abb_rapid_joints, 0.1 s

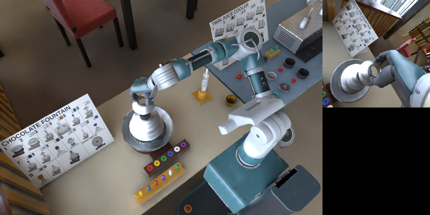R joints 117 20 -93 105 84 -69 60, 490 118 345, 0 0 -100, 87 50 0, 45, tips 15 17 124, 24 76 125, 6 77 125, -10 43 56, -22 42 50. Torso joints 607. Base. Camera -21 362 1222, 43 -28 -86, -59 -81 -3
MoveAbsJ [117.1,19.9,-93.3,104.7,84.4,-68.9,60.0], vmax, fine, tool0;
g_MoveTo 44.6;
Set_thumb [14.5,17.2,124.1];
Set_index [23.6,76.3,125.2];
Set_middle [5.9,77.3,125.2];
Set_ring [-10.4,42.9,55.5];
Set_little [-22.0,41.6,50.5];
Set_torso [606.7];
Set_base [0.0,0.0,0.0];

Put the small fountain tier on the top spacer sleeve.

MoveAbsJ [116.9,19.9,-93.3,104.8,84.3,-68.8,60.0], vmax, fine, tool0;
g_MoveTo 29.8;
Set_thumb [15.8,36.9,120.1];
Set_index [22.5,65.8,123.4];
Set_middle [5.8,66.5,122.6];
Set_ring [-10.5,43.2,55.1];
Set_little [-21.3,40.7,51.0];
Set_base [0.1,0.0,0.0];
